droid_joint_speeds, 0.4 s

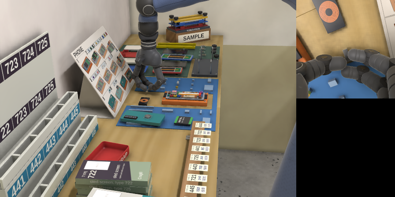R joints 109 30 -123 78 -70 19 128, 927 -280 19, 2 0 -100, 99 15 3, 0, tips 0 -10 159, 15 13 162, -15 3 157. Torso joints 548. Camera -144 774 657, 65 -64 -41, -71 -70 -4

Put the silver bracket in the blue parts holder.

[-0.03, 0.00, 0.00, -0.01, 0.02, -0.02, 0.00, 1.00, 0.000, 0.000, 0.000, 0.000, 0.000, 0.000, 0.000, 0.000, 0.000, 0.003]
